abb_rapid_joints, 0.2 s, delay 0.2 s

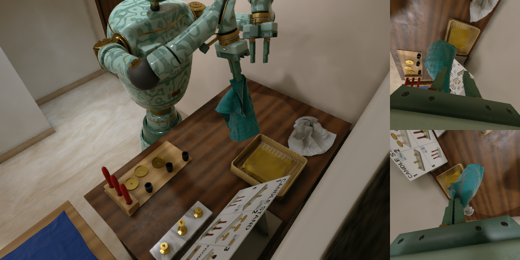R joints 109 17 -68 89 133 -136 45, 526 -50 430, 33 4 -94, -92 25 -31, 2. L joints 93 26 -48 100 128 -133 29, 521 90 431, 34 -32 -89, 94 11 32, 38. Torso joints 314. Base. Camera 897 -651 897, -48 50 -72, 74 67 -2
T_ROB_R: MoveAbsJ [108.9,16.5,-68.4,89.0,132.6,-135.6,45.1], vmax, fine, tool0;
T_ROB_R: g_MoveTo 1.9;
T_ROB_L: MoveAbsJ [93.2,26.0,-47.8,100.1,128.2,-133.2,29.3], vmax, fine, tool0;
T_ROB_L: g_MoveTo 38.5;
Set_torso [314.2];
Set_base [0.0,0.0,0.0];

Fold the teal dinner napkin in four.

T_ROB_R: MoveAbsJ [110.8,18.3,-70.7,89.8,131.9,-129.4,58.2], vmax, fine, tool0;
T_ROB_R: g_MoveTo 2.9;
T_ROB_L: MoveAbsJ [83.1,33.5,-39.9,109.6,124.1,-125.5,31.0], vmax, fine, tool0;
T_ROB_L: g_MoveTo 38.4;
Set_torso [313.3];
